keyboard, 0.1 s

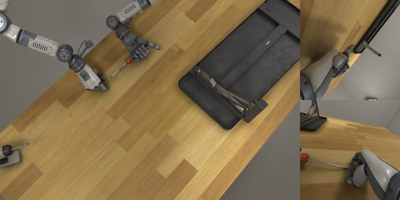R -235 1202 502, 42 90 12, 42 -7 -91, 9, tips 18 30 106, 18 65 108, 7 44 74, -10 40 66, -21 39 59. L -42 1115 594, 47 -44 -77, -49 -85 19, 0, tips 66 -95 80, 22 -36 65, 5 -33 66, -12 -32 66, -28 -38 70. Camera 1205, -3 94 33, 100 3 0

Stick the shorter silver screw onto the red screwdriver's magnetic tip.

L> d1
